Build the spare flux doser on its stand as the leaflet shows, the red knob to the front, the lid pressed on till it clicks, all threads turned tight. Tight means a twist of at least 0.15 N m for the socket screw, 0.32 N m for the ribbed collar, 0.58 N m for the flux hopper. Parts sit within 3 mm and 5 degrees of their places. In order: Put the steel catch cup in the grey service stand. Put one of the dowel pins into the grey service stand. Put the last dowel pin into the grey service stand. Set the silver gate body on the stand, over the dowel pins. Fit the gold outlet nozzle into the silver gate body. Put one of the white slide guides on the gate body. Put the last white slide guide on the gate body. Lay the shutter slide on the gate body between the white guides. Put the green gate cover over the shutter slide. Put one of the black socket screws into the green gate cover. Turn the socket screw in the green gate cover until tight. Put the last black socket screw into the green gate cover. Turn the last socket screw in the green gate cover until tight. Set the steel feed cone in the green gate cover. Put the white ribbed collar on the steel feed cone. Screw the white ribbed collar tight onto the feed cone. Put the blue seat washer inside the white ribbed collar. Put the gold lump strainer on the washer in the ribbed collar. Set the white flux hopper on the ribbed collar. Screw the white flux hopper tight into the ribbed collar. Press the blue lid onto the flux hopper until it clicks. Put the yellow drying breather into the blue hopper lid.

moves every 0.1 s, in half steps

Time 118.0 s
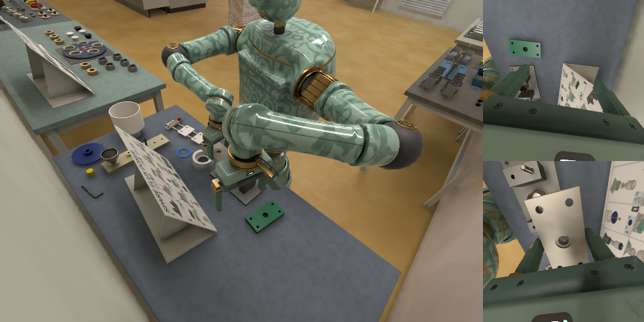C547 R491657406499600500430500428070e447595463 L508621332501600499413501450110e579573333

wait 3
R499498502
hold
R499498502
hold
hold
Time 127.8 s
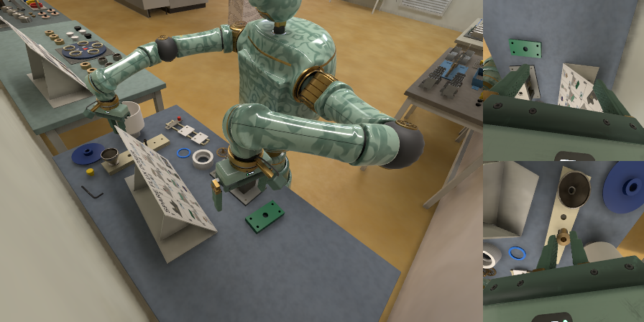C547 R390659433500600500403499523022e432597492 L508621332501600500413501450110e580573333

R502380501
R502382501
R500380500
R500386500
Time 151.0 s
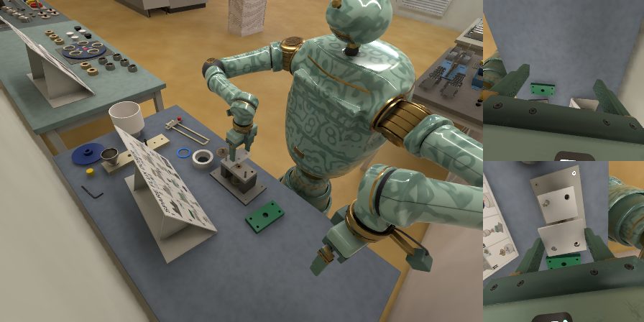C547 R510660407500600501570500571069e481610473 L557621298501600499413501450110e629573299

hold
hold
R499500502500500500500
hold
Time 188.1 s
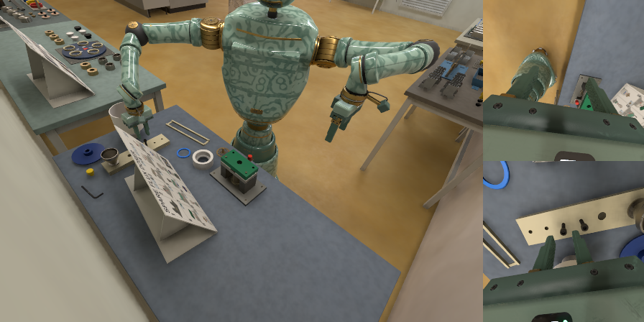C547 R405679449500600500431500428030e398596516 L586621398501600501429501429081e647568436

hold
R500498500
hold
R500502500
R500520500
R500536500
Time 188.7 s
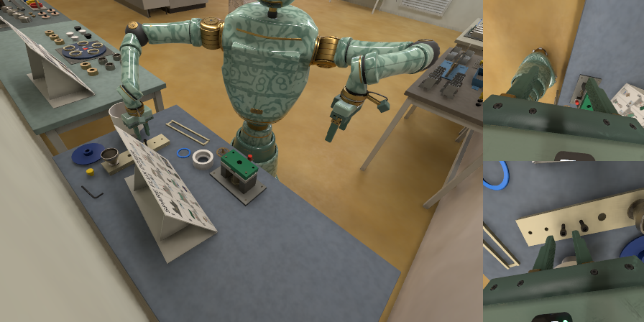C547 R405679449500600500431500428030e398596515 L586621398501600501429501429081e647568436

R500538500e501502483
R501528502e501502489
R500512500e501502496
hold
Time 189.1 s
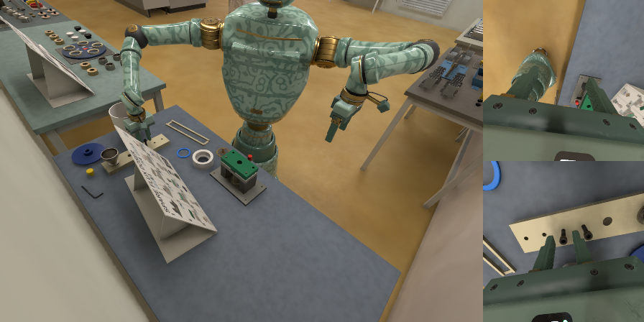C547 R405686449500600501431501427030e399597512 L586621398501600501429501429081e647568436

hold
R501500502500500500470
hold
hold
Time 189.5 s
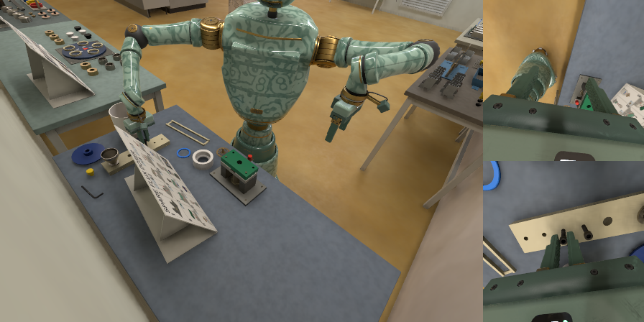C547 R405687449500600500431500427012e399597512 L586621398501600501429501429081e647568436

hold
hold
hold
R500472500500498500500
R506444498500494500500
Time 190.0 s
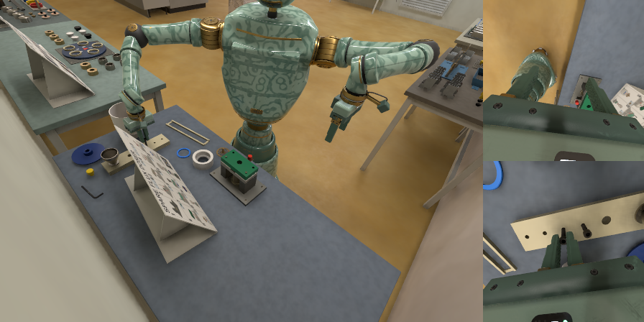C547 R405683449500600500432500427012e399597513 L586621398501600501429501429081e647568436

R527424491500476500500
R554420485502456499500
R579420479503436501500
R596422473500424500500
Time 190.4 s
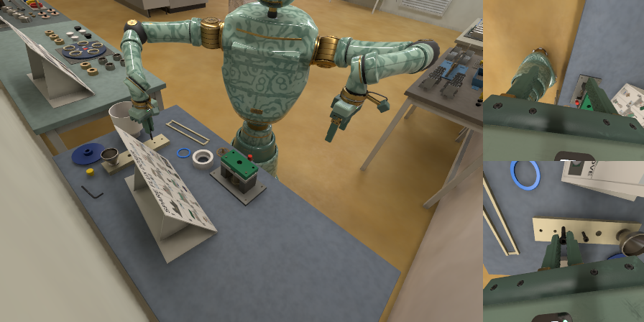C547 R417667445500600500461500408012e398594514 L586621398501600501429501429081e647568436

R606428470500414500500
R608432469502410499500e507480437
R608434469502404499500e513474424
R606436470500404500500
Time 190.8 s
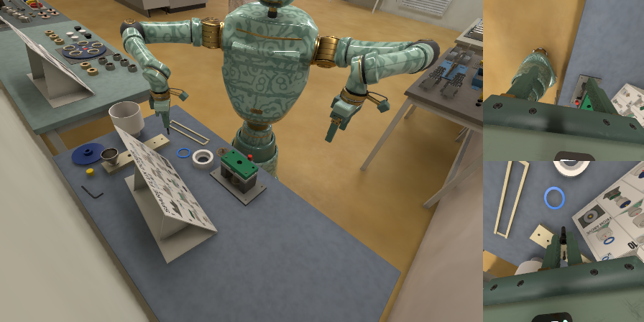C547 R439653439499600501525501403012e400590501 L586621398501600501429501429081e647568436

R604436471499402498500
R602436471499400498500
R600438472500400500500
R598440472500402500500
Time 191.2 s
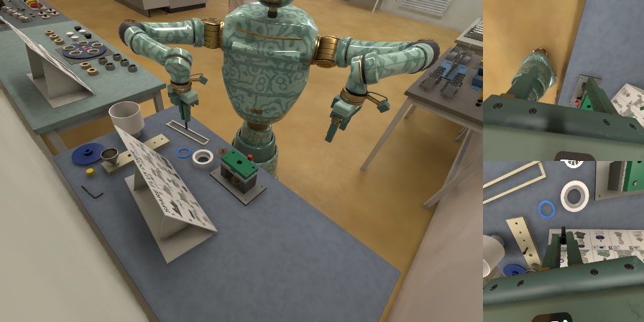C547 R460640433499600500582501443012e406585484 L586621398501600501429501429081e647568436

R600440472500402500500
R600438472499402498500
R602440471499402498500
R606446470499402498500
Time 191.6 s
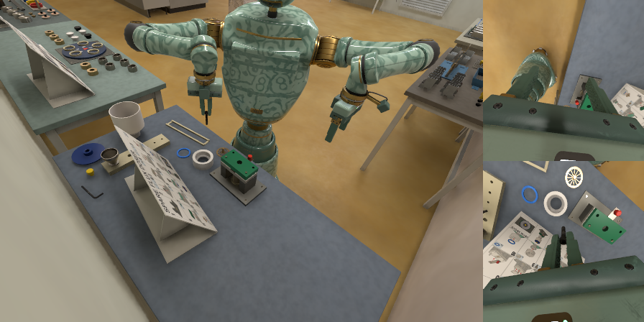C547 R481628426499600500599501511012e418580467 L586621398501600501429501429081e647568436

R608472469500406500500
R604504471500414500500
R583550477499420498500
R560588483499422498500
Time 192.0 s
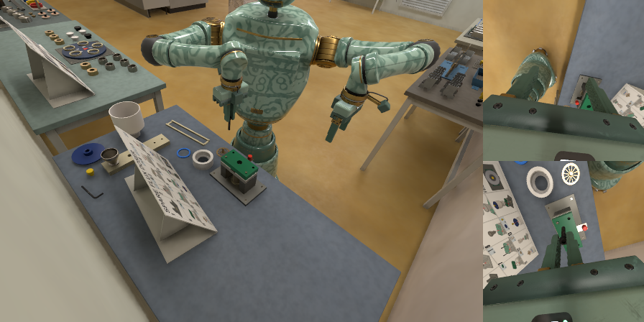C547 R500632421499600501574500567012e434585452 L586621398501600501429501429081e647568436

R535606491499430498500
R518604496497442499500
R506584500497460499500
R503558501497476499500
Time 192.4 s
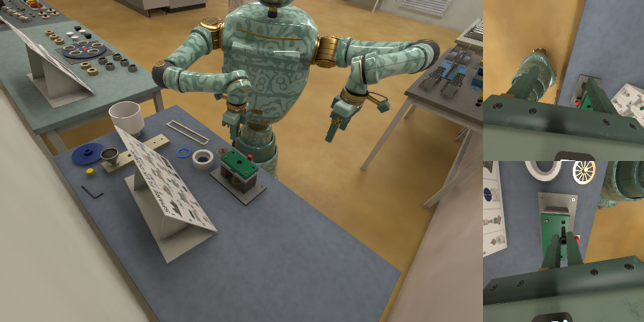C547 R504650420500600501544500590012e440605450 L586621398501600501429501429081e647568436

R498528501498488501500
R498510501
R498502501500500500500
hold
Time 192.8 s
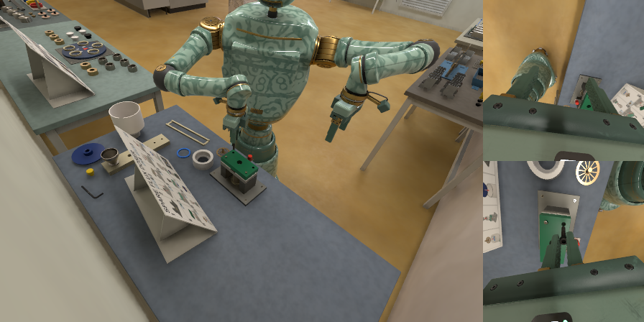C547 R504653420500600500541500591012e440609451 L586621398501600501429501429081e647568436

R498502501
R501514502
R501526502
R501528502
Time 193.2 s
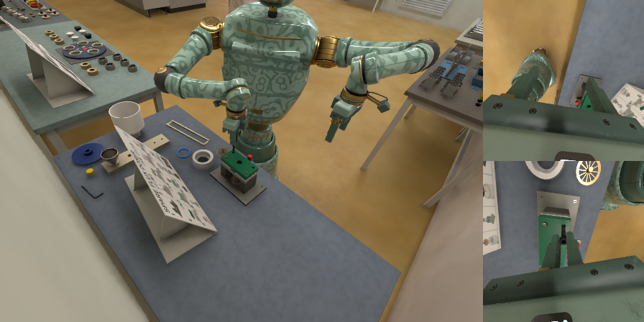C547 R504657420500600500541500591012e440611452 L586621398501600501429501429081e647568436

R501520502
R501510502
hold
hold
hold
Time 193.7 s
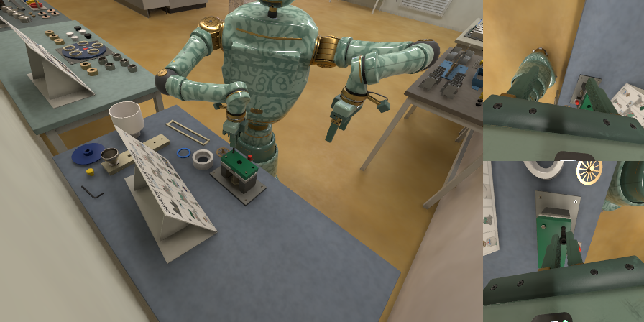C547 R504659420500600500541500591012e440613452 L586621398501600501429501429081e647568436

R498516501
R500532500
R501538502
R501534502
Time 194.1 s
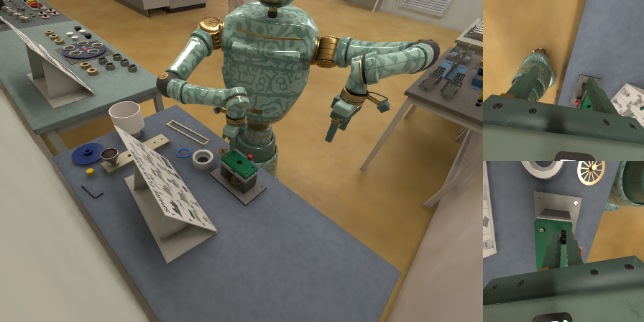C547 R504664420500600500541500591012e441617454 L586621398501600501429501429081e647568436

R501528502
R501520502
hold
R500502500
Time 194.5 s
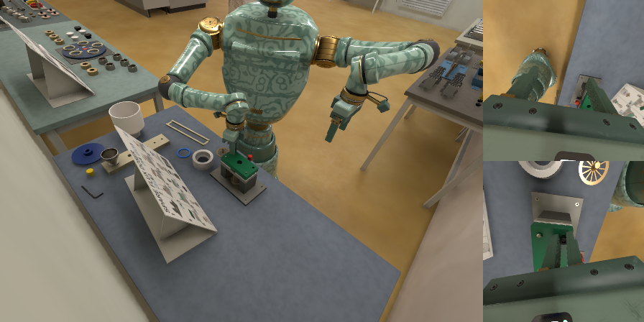C547 R504668420500600500541500591012e441620455 L586621398501600501429501429081e647568436

hold
hold
R501502502500540500500
R501502502500580500500
R501502502500604500500
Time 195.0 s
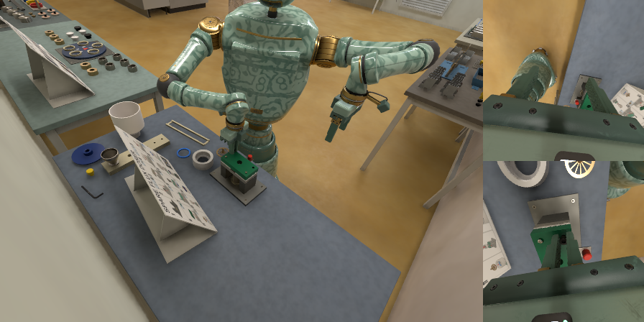C547 R504668420500600500571500571012e441619454 L586621398501600501429501429081e647568436

R500502500500612500500e496482493
R500502500500614500500
R500502500500616500500
R500502500500616500500 L500498500
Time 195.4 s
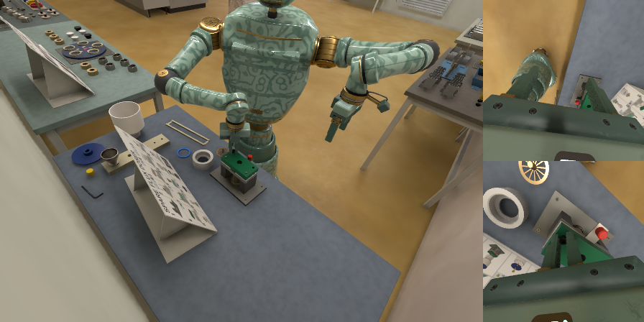C547 R504668420500600500600500497012e440614453 L586621398501600501429501429081e647568436

R500502500500616500500
R500502500500618500500
R498502501500616500500
R498502501502616499500e499482496
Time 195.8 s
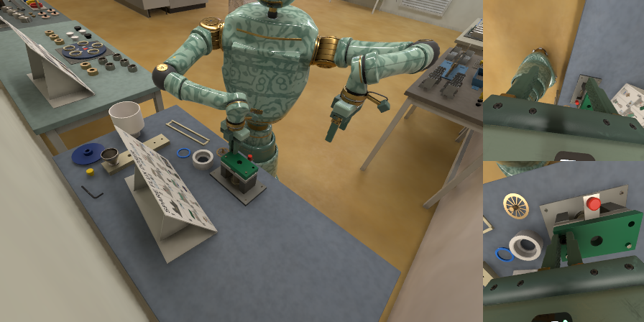C547 R504668420500600500565500424012e439608451 L586621398501600501429501429081e647568436

R498502501502616499500
R498502501500618500500
R498502501501616502500
R498502501501616502500
